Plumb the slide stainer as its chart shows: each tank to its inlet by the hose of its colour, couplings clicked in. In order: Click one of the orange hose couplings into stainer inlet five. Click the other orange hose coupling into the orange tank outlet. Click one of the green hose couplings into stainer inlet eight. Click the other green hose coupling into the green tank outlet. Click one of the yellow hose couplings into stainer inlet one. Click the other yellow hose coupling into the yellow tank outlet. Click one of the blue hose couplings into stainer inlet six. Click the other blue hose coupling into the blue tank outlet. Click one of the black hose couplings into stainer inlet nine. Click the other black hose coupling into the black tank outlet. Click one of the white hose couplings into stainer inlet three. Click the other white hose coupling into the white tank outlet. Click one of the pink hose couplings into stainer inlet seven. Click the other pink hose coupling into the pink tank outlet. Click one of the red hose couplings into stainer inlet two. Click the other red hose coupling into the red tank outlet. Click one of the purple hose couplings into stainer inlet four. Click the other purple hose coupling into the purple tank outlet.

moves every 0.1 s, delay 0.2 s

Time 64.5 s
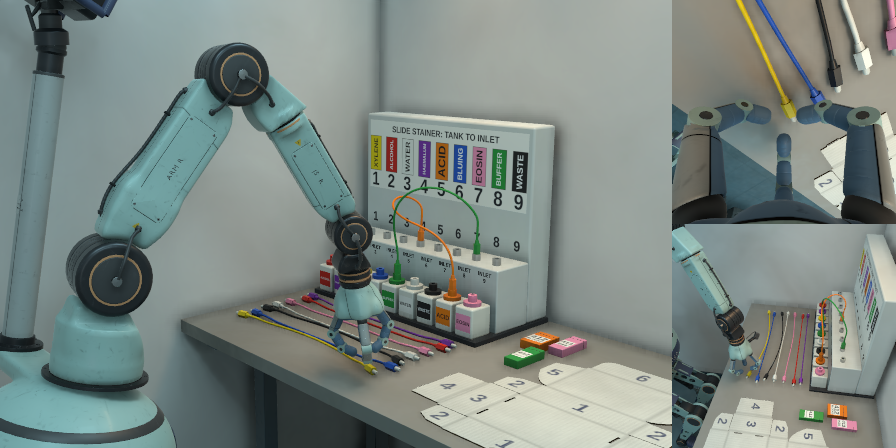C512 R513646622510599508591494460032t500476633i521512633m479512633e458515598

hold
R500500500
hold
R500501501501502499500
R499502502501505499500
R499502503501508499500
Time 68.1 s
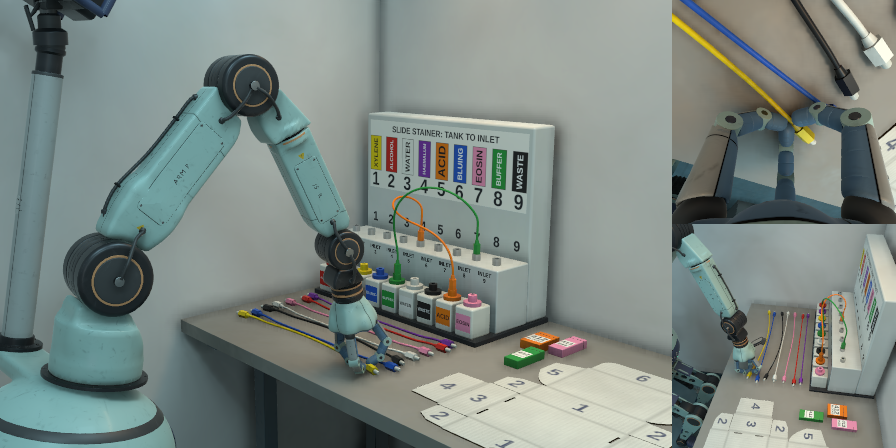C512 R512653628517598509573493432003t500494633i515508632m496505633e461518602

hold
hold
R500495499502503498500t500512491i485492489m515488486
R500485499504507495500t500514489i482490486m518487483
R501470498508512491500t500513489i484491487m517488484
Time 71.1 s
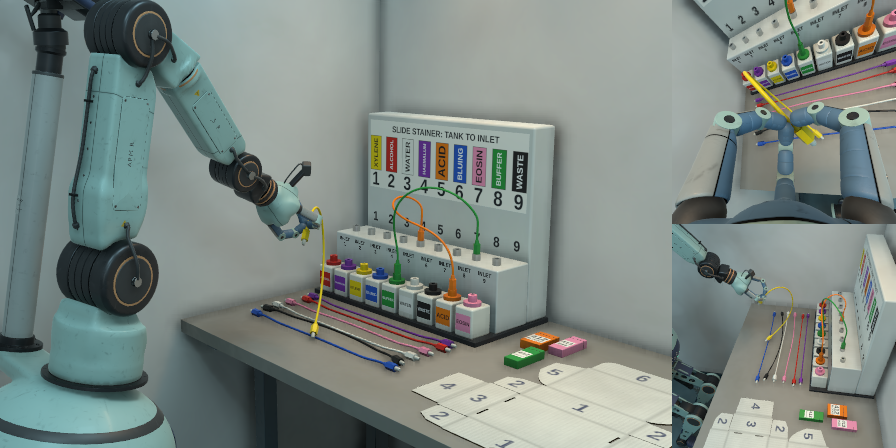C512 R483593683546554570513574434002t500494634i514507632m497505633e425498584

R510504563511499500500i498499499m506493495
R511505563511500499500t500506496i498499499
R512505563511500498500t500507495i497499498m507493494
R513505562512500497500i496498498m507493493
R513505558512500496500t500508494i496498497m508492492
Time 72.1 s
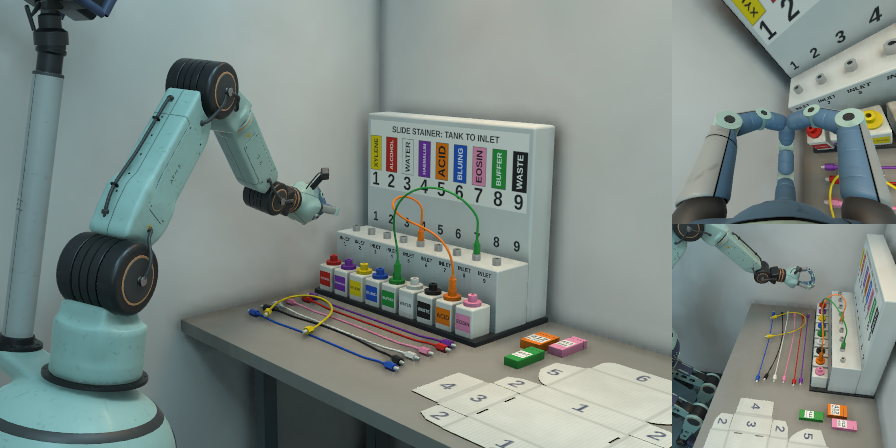C512 R495595742549523584518592464000t500494634i511506630m497505633e442525629

R518505527506502496500
R516505523505501497500t500502498
R514504520504501498500t500502498
R512503518m502497498
R511503517t500502498
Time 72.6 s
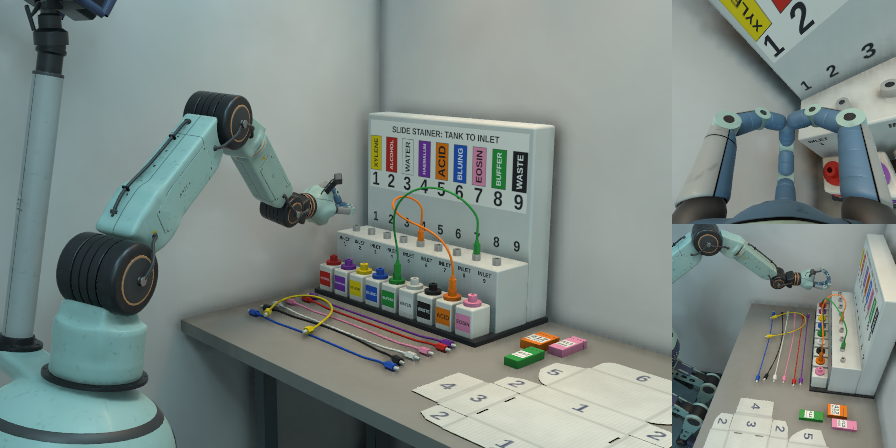C512 R504596757552511585522594474001t500494633i512506631m497506633e446539640

R511502516m501498498
R510501514t500501498
R509502513499500500500
R507502511
R505501508
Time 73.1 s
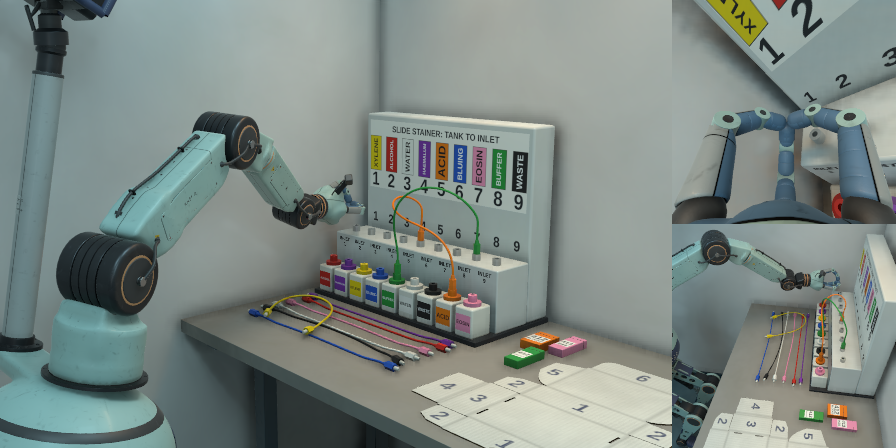C512 R511597766553510584523594475001t500493632i512506631m497506632e449548644

R503500504
hold
Rt500499501i497499502m498500501
hold
R499500499t500489500i502501501m489505500
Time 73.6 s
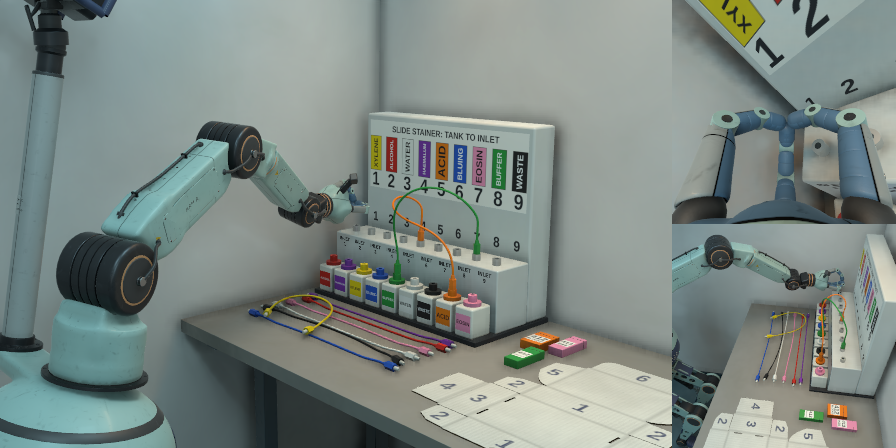C512 R512597768553510584523594474002t500493632i512506631m497506632e449550645

R498500497501500500500t500481500i510506500m483509500
R496499493502500500500
R492499488503501500500t500490500i508505500m490505500
R488499483503502500500t500498500m496501500
R485499477503501499500
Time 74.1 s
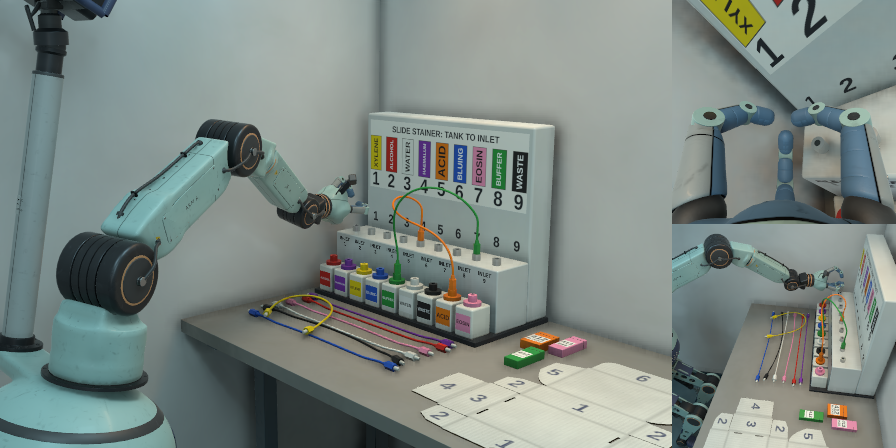C512 R511597766553508584523594476030t500475633i518511633m481513633e448547644

R482498473502501499500m500499500
R480497470
R479497468499500500500t500501500
R479498465497499501500m500499500
R479499464496498501500
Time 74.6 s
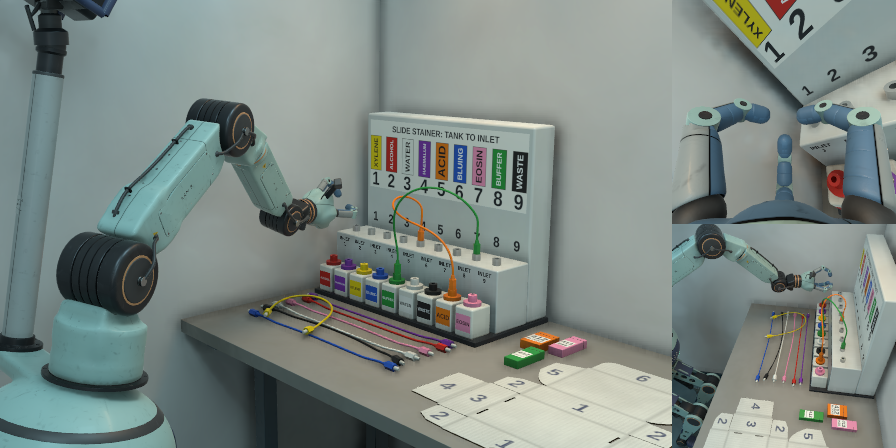C512 R502596752555505584523595479033t500475633i521512633m479513632e445535637

R480502462493498501500
R479505458489497502500m501499500
R479509452482495501500
R480512448476493500500
R483513453473491499500
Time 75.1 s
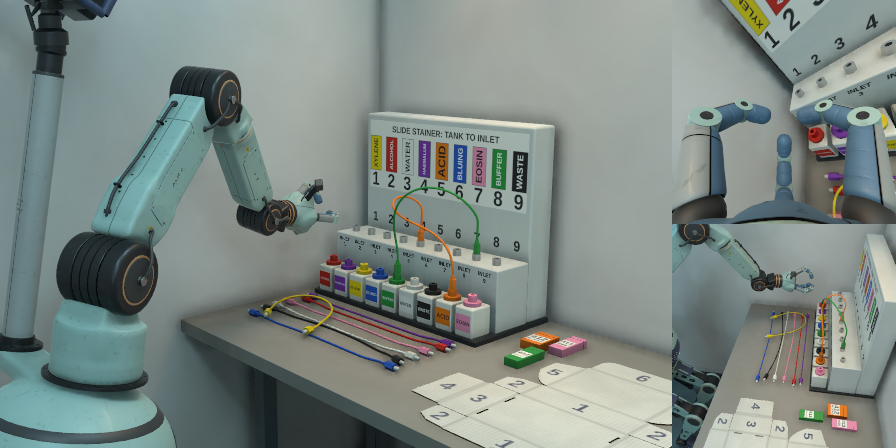C512 R490598731551518584522592467032t500475633i521512633m479512632e440519623

R485512459471490499500
R488511467472488498500
R491511470474487499500
R495513473474487499500
R497514477475487500500
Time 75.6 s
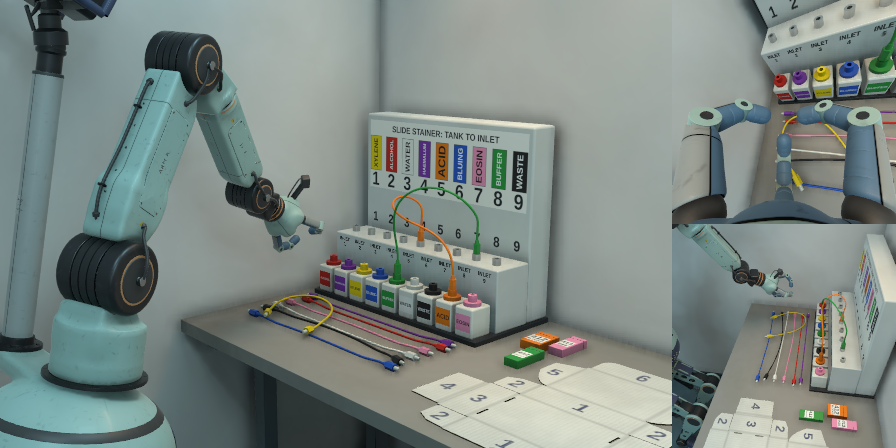C512 R480606707535559573536563431032t500475633i521512633m480512632e435507606

R499514482478487501500
R501514485480487502500
R503514488481487504500
R504515490482487504500
R504515491482487504500
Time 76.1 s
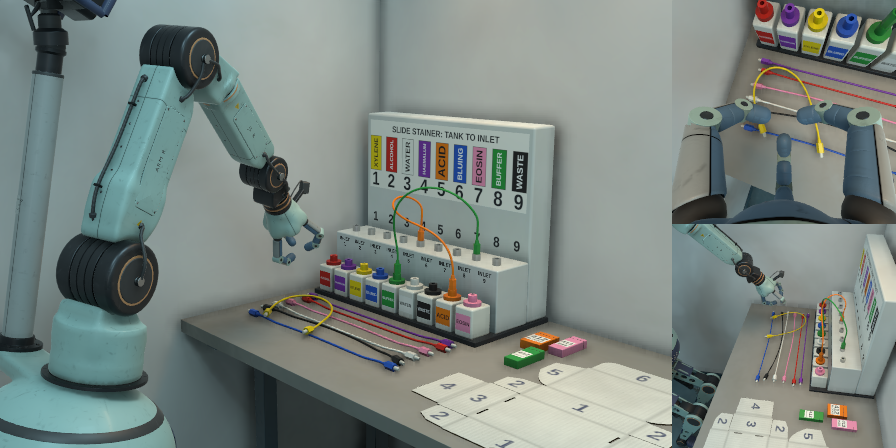C512 R479614696519585550553534423032t500475633i521512633m480512632e436507605

R505515492483487505500
R506515494483486506500
R506515495484486506500
R506513496486488506500
R506511497488490506500
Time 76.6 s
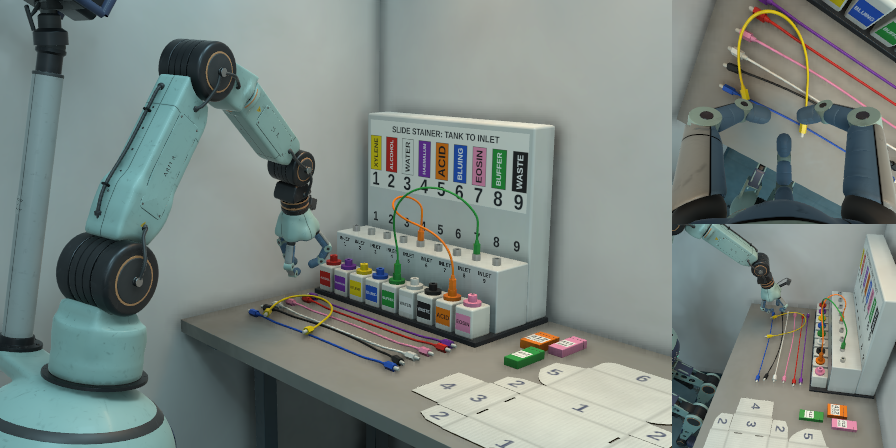C512 R482623692500597523571516431032t500475633i521512633m480512632e444515615

R504508498492492505500
R502506499495495503500
R501502499497498501500
R500501500
hold
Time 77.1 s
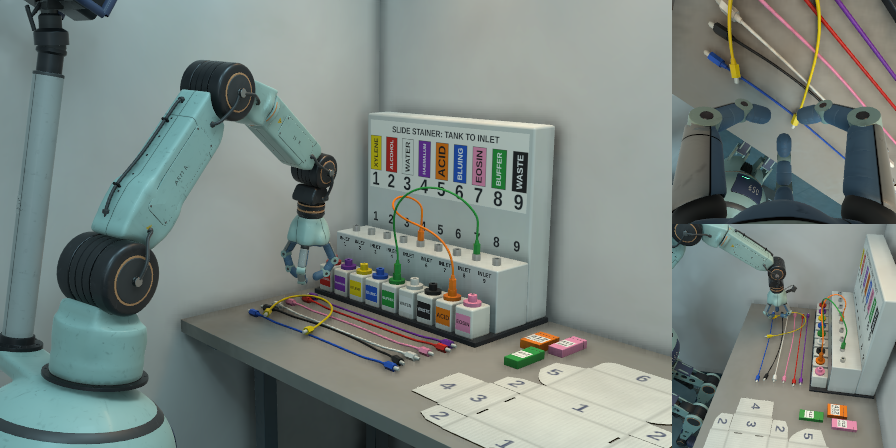C512 R483627690491599508578512438032t500475633i521512633m480512632e449522621

hold
R494502504500497499500
R487504509500493498500
R479507514500489497500
R471510519500486496500
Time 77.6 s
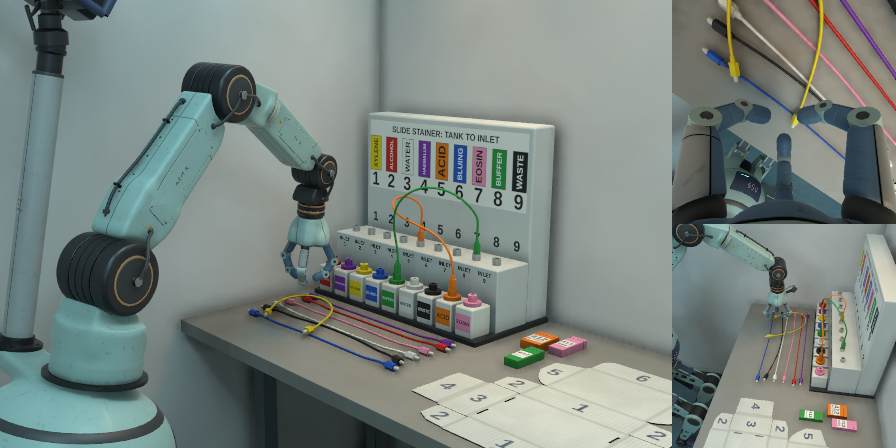C512 R481628692492599508581511442032t500475633i521512633m480512632e448522623

R464514524501482495500
R462517526501480495500
R470522521500483495500
R480527515499487496500
R490524509499492498500
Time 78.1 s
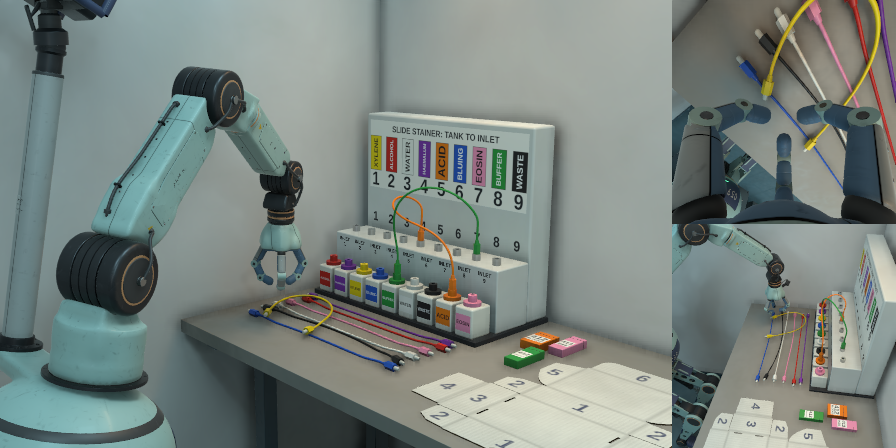C512 R465634703498600506594504467032t500475633i521512633m480512632e441526631

R495517504499495499500
R499508501
hold
hold
hold
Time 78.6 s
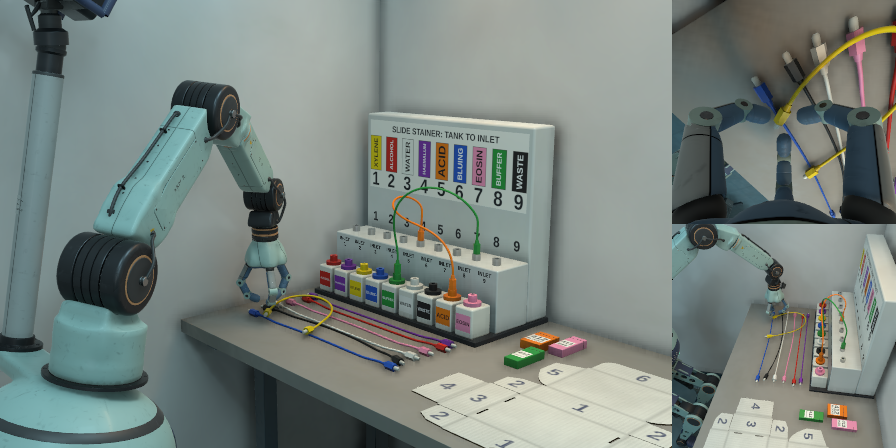C512 R461644706501600504598500479032t500475633i521512633m480512632e440531636

R501501501498498501500
R502503503497497502500
R503505505496496504500
R504506506496495505500
R505508506496495504500
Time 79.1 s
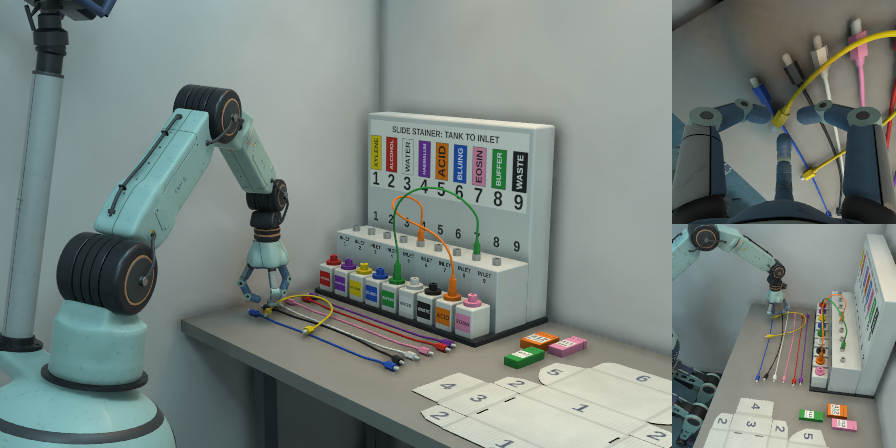C512 R461645707497600501598503482032t500475633i521512633m480512632e441534638

R505510506497496503500t500506500i495497500m505497500
R503512504499498502500t500502499i499499499m501499499
R501512502t500503498i495497498m504497498
R500507500t500504500i496497500m504498500
R500502500t500503501i497498501m503498501
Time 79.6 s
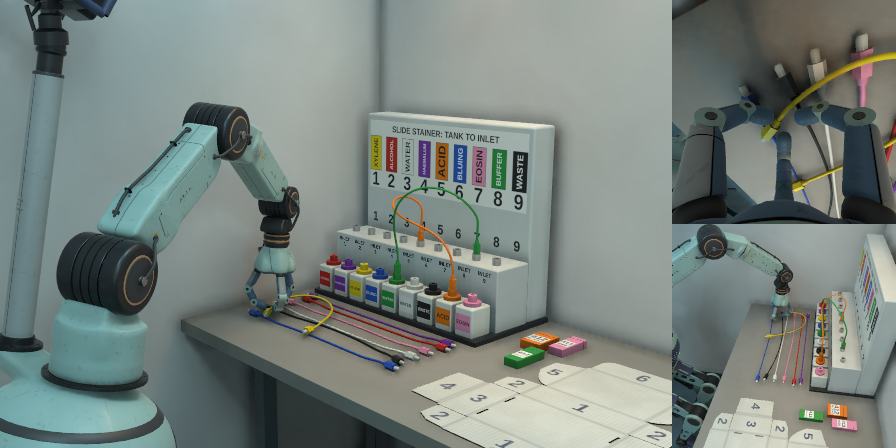C512 R463650710492600496599507488026t500479632i518511632m482510632e444542643

Rt500503501i497498501m503499501
Rt500504500i496498500m504498500
Rt500504500i496498500m504498500
Rt500505500i496498500m504498500
Rt500499500i496498500m499500500
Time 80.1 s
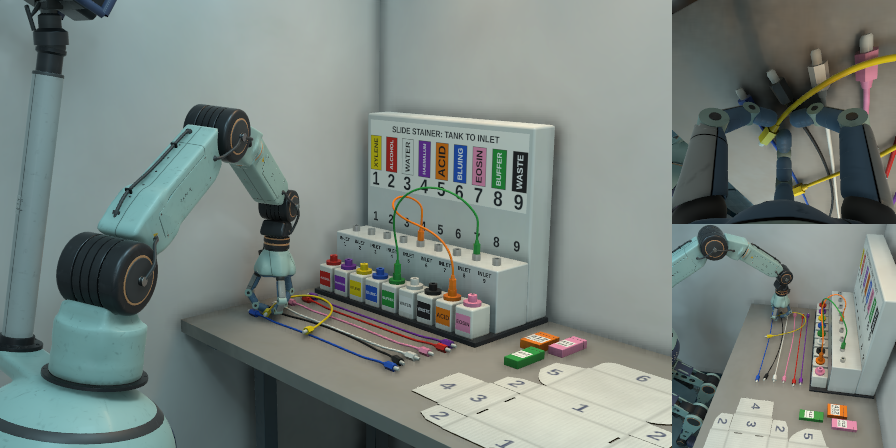C512 R463651710492600496599507488014t500484633i512507632m487508633e444542643

Ri496498500
Ri496497500m498500500
Ri496497500
Ri496498500
Ri496498500
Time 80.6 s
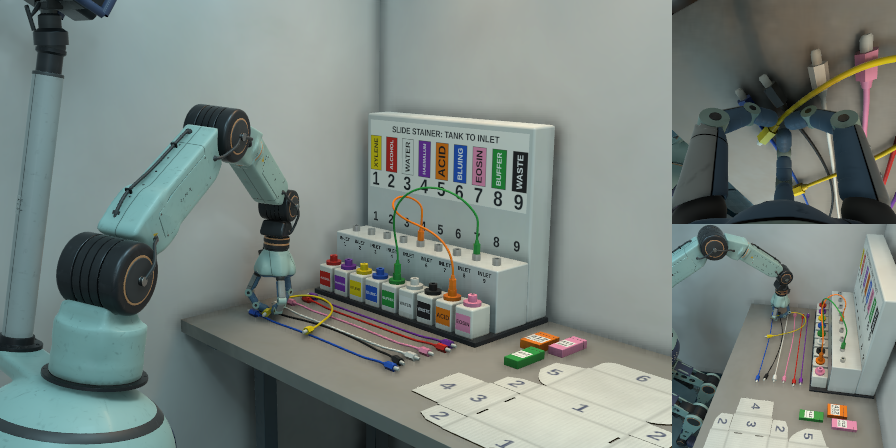C512 R463651710492600496599507488011t500483633i507504633m487508633e444542643

Ri495498500
Ri495497500
Rt500502499i499499499m501499499
Rt500506497i496497495m506497497
Rt500509495i492495492m510495494
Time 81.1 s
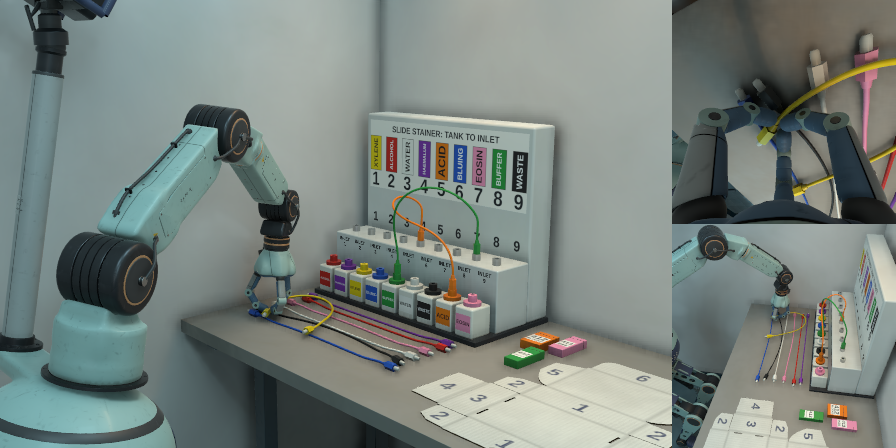C512 R463651710492600496599507488007t500483633i502502633m487508632e444542643

Rt500506497i495497495m506497497
Rt500504498i496497497m502498499
Ri495497497
Rt500504498m502498499
hold
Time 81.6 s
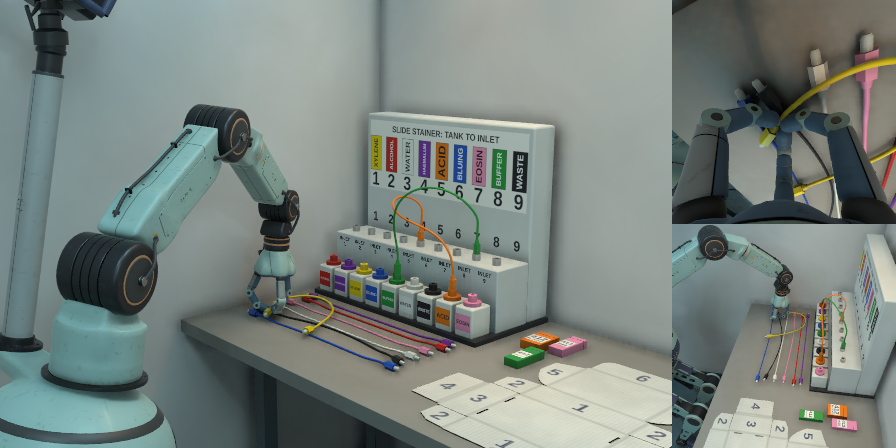C512 R463651710492600496599507488003t500485633i503502632m491506631e444542643

R500499500t500506497i494496495m504498497
R500496500502500499500t500508496i491494493m506496496
R500493500505500499500m507496495
R499486499508501498500
R499480498511501496500t500508495i490493492
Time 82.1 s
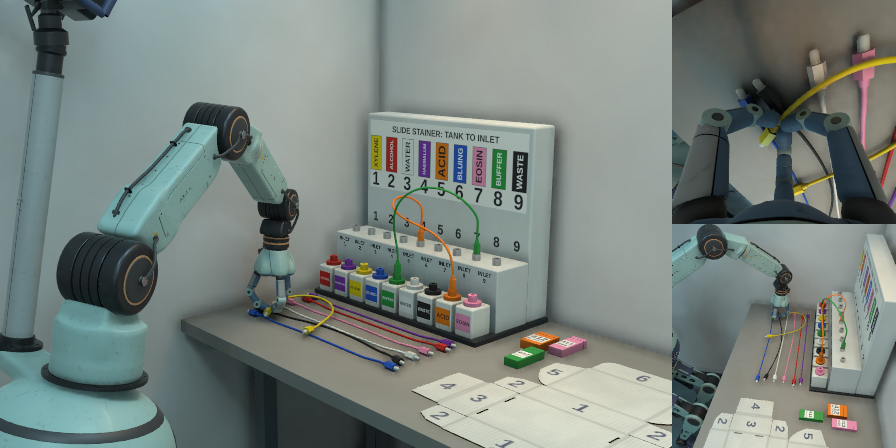C512 R463649710493600500599506488003t500486633i503503633m491506631e444540641

R498473496515502495500
R498467494518502495500
R497465491518503494500
R495463488519503494500
R492462485519502494500
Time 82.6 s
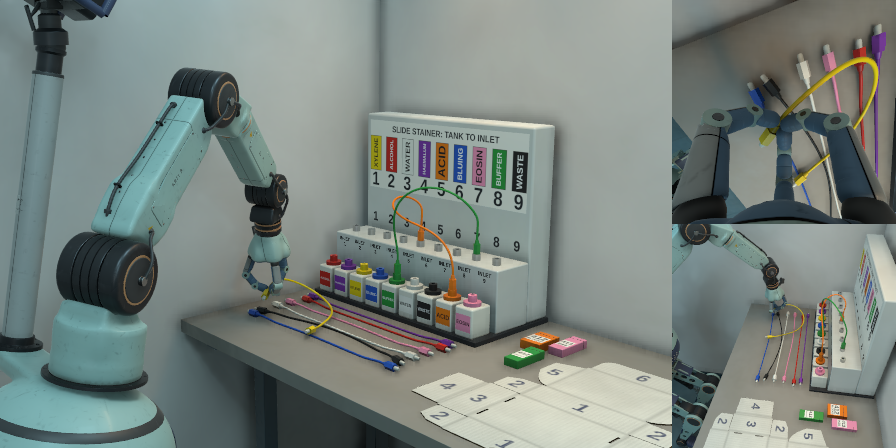C512 R462632707505595531599500484003t500486633i503503633m491506631e439521626

R492461482519502494500
R490459479520503494500
R489457476520503494500
R488457475520502494500
R489456475520502494500
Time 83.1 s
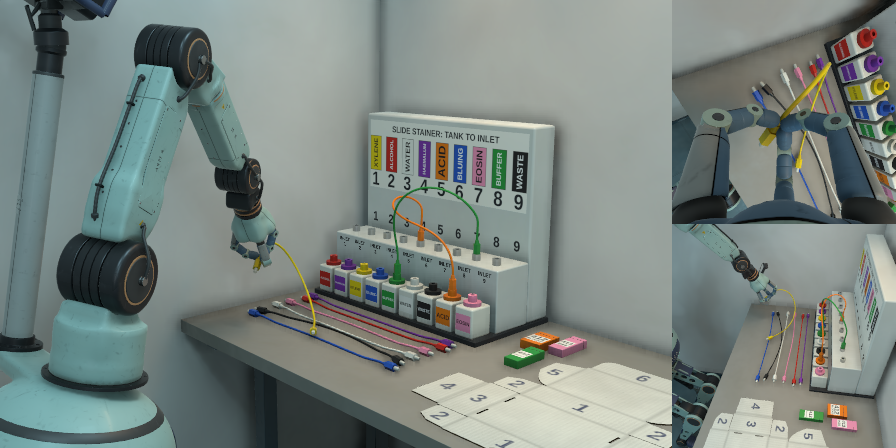C512 R457609697517576563598495479003t500486633i503503633m491506631e430503600

R489453476520503494500i489493491m508495495
R492452480520504494500t500510494i488492489m510494493
R507462498517505495500t500511492i486491487m511493491
R522475520514505496500t500513491i484489485m513492489
R532493536510506497500t500512492i485490486m512493490
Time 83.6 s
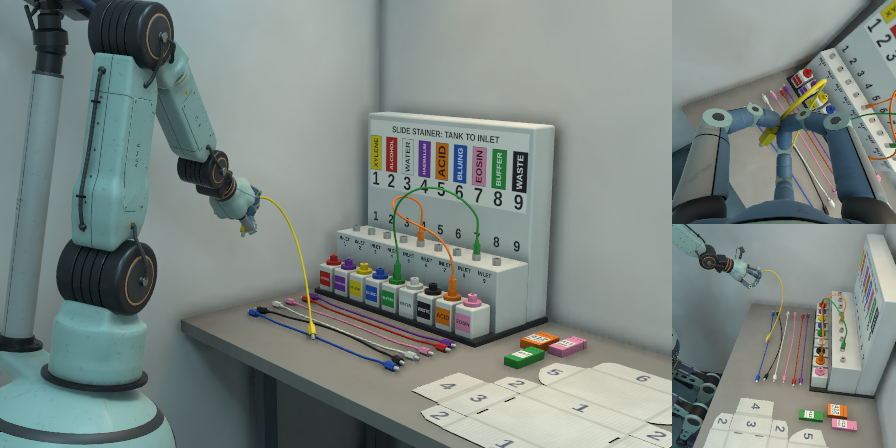C512 R455587689528549582595493471002t500486633i503503633m492505631e421497577

R535507543507506497500t500513491i484489485m513492489
R537513547506506498500t500514490i482489483m515491487
R538514548506506498500t500515489i481488481m516490485
R539515549507506498500
R539515549507506498500
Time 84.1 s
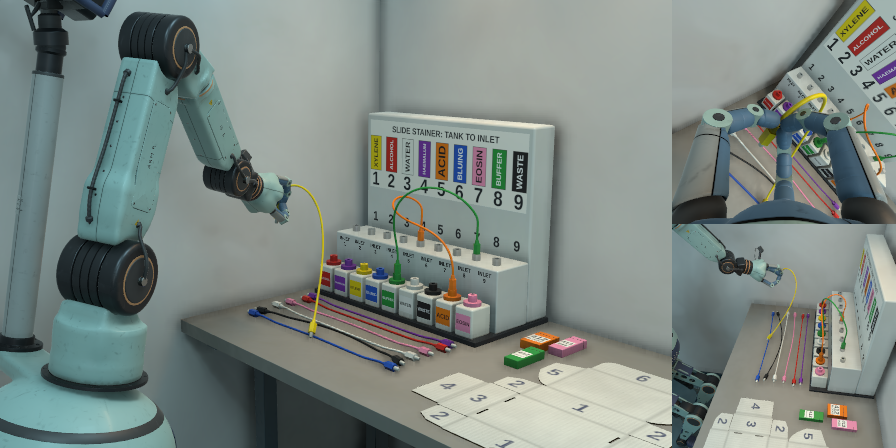C512 R475588712539536585591494460002t500487633i503503633m492505631e431504601

R538515547506505498500t500515489
R535513544506505498500
R530511540506504498500
R526509536506503498500
R523507533506503498500
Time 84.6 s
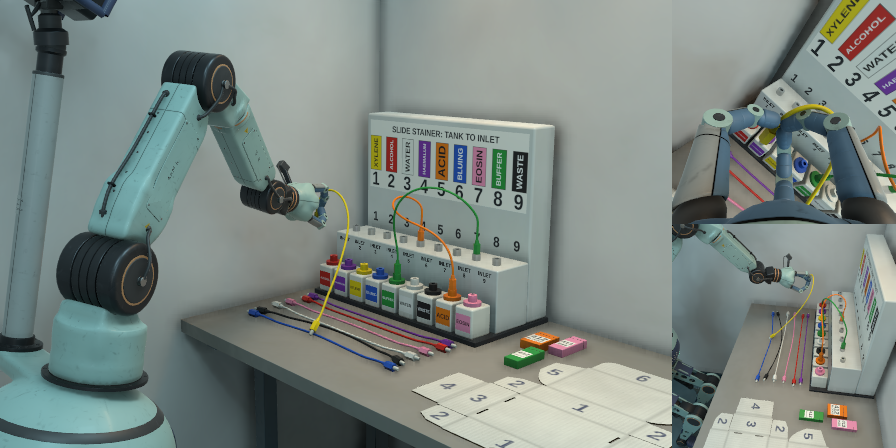C512 R495594736548524584587496451002t500487633i503503633m492505631e441520624

R521505531505502498500
R519504529505502498500
R518504527505502499500
R515504523504501499500
R513503519
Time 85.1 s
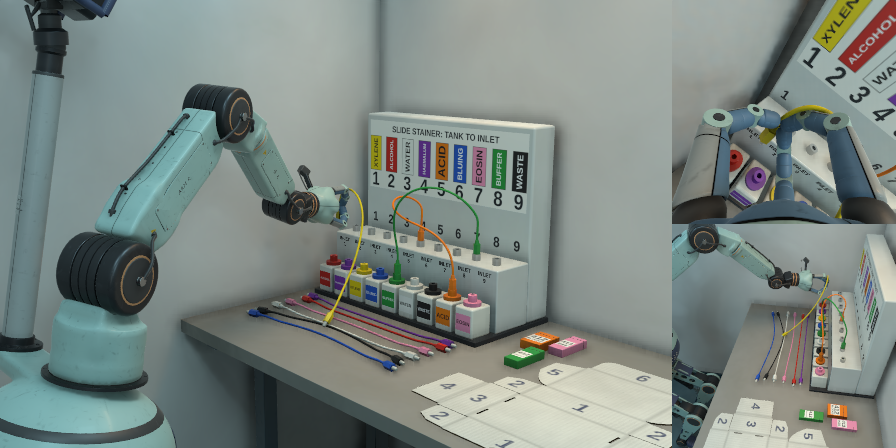C512 R507596754553514584585499447002t500487633i503503633m492505631e447535636

R511502517
R511502516
R511502516499500500500
R510502515
R507501511
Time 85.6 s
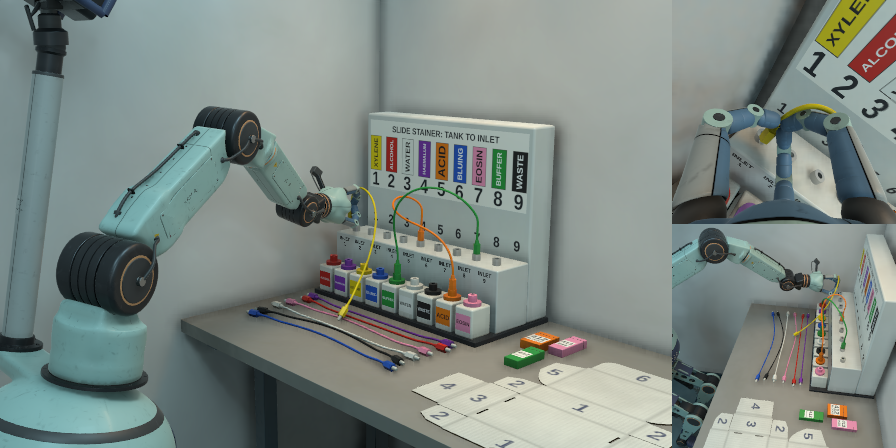C512 R514597763553513584585499447002t500487633i503503633m492505631e449545642

R505501508
hold
hold
hold
R498502498499500499500t500517487i478486477m519489482
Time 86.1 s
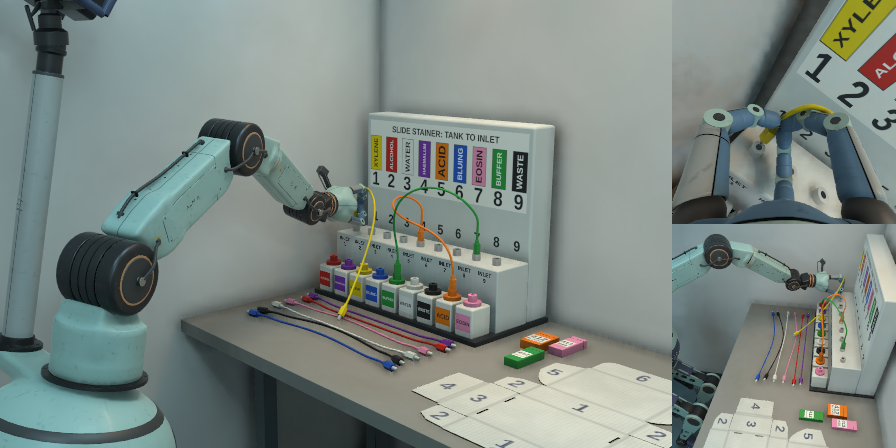C512 R515598766553513584585499447002t500487633i503503633m492505631e450549644

R497505497498500498500t500519485i476485474m521488479
R499505499t500520485i476485473m521488478
R501504501
R502505502t500518486i477485475m520489480
R502505501t500515489i480487481m516491485
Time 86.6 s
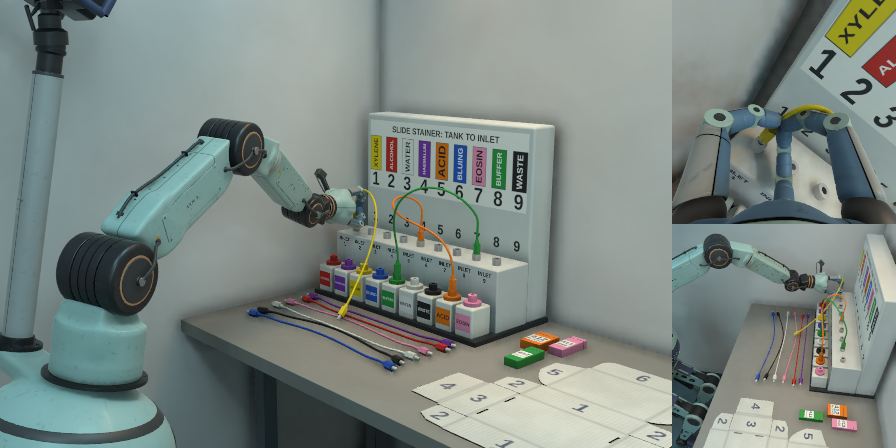C512 R515600765553514584585496447001t500488633i503503633m492505632e450549644

R500506500t500511493i484490487m511493490
R499509499i485490487
Rt500513491i483488484m514492487
Rt500515489i480487481m516490485
Rt500517487i478486478m518489482
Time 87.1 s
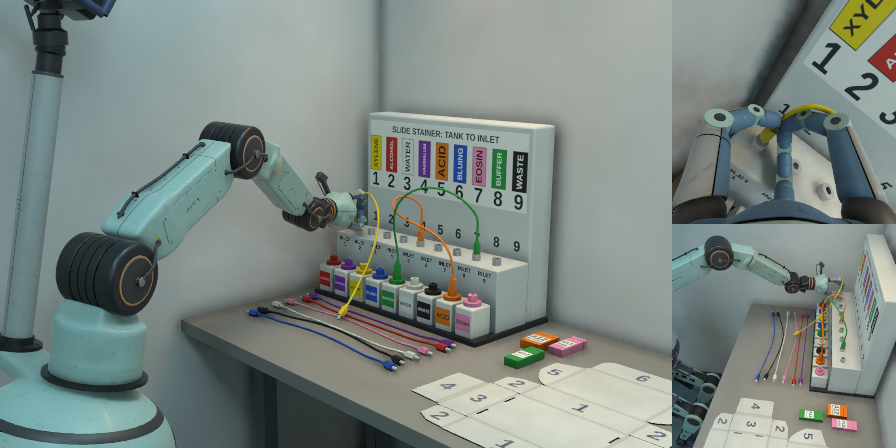C512 R515602765553513584585496447001t500487633i503503633m492505632e451551645

Rt500519485i477485474m520488479
R499505501498500500500t500520483i475484471m522487476
R499506501494500503500t500520484
R499507501490500506500i475484472
R499510501488500508500
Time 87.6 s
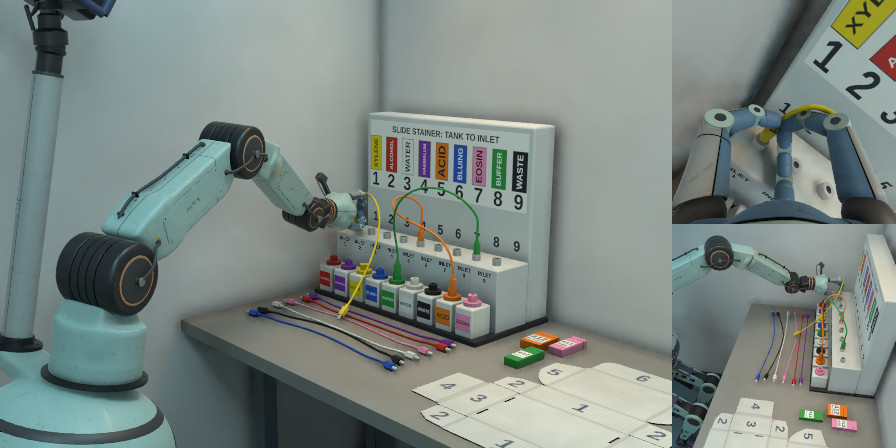C512 R515602765553517583585496447001t500488633i503503633m493505632e450550644

R499514501487500508500
R499519500489499506500
R498524501492499505500
R498524501
R498521501496499502500
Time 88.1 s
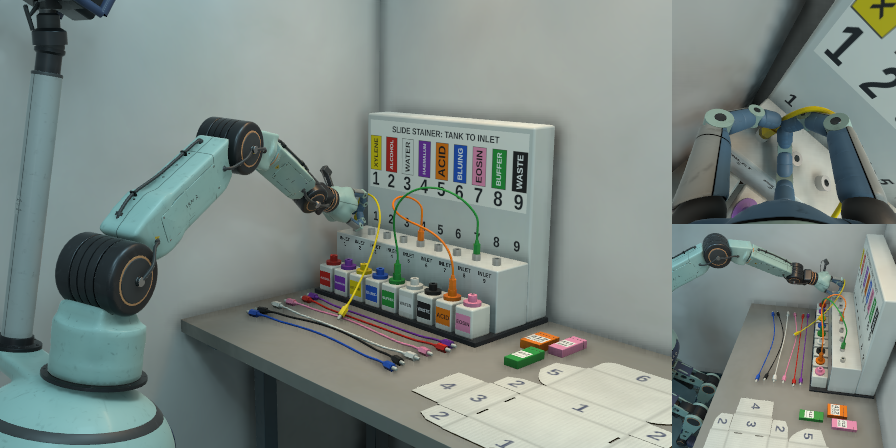C512 R515604765550536579585497447001t500488633i503503633m493505632e450549644

R499521501
hold
R499520501
R499513501
R499504501
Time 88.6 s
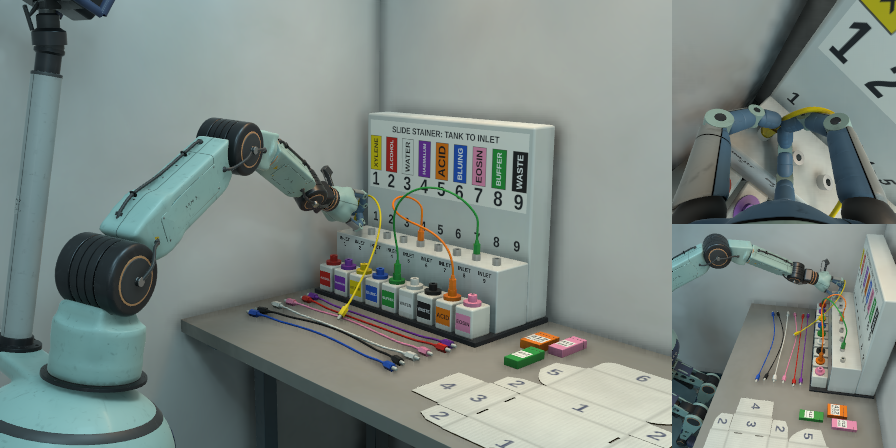C512 R515604765550537578585497448001t500488633i503503633m493506632e450549644

R499499501
R499496500
hold
R500497500t500519485i476484474m520487478
hold
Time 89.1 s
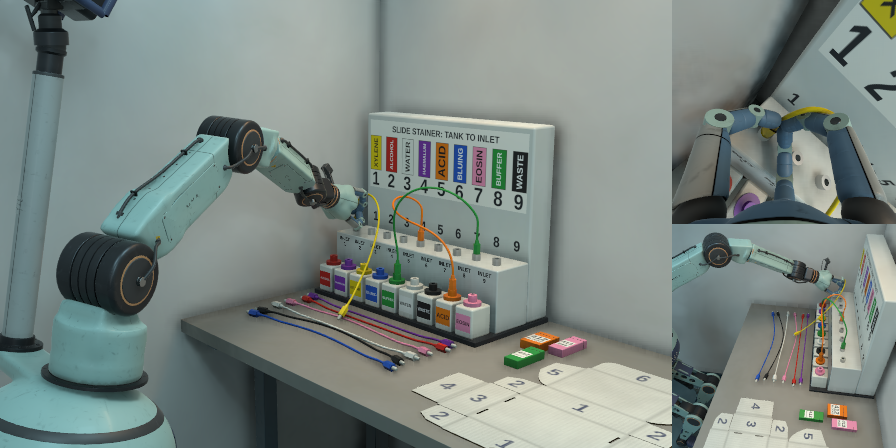C512 R515603765549539578585496448001t500488633i503503633m493505632e450547643

Rt500520484i475484472m521487476
hold
R500501499
R500505499
R500506499t500518486i478486477m519488480
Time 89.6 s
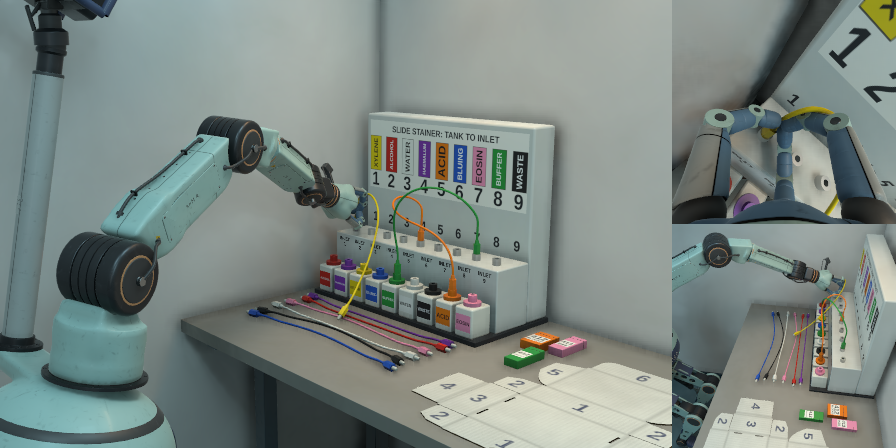C512 R515603766549539578585496448001t500488633i503503633m493505632e450548643

R500505499t500509492i491493489m509494490
R500503499t500499498i506502498m497501498
R499501499t500496500i511505500m493503501
R499499499t500496500i513505500
R500496500i513504502m495502502
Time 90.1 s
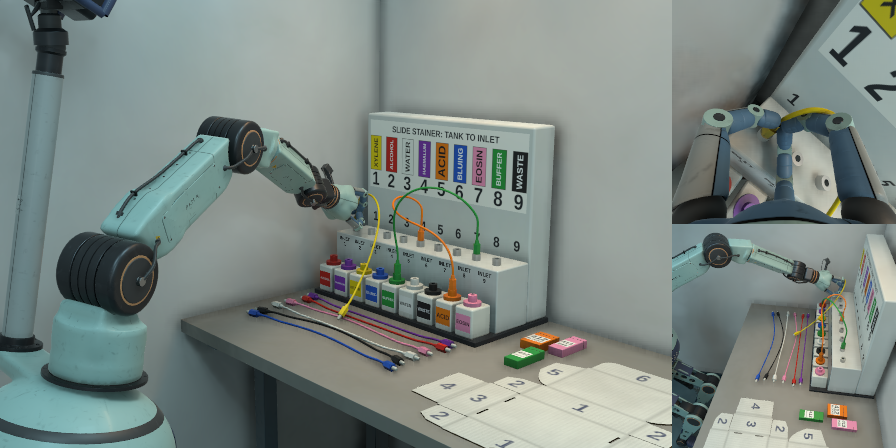C512 R515604765549539578585496448005t500486632i505505631m491506631e450548643

R500497499t500499500i511503502
R499498497i509502502
R497499496
R496499495
R496499494i503501501
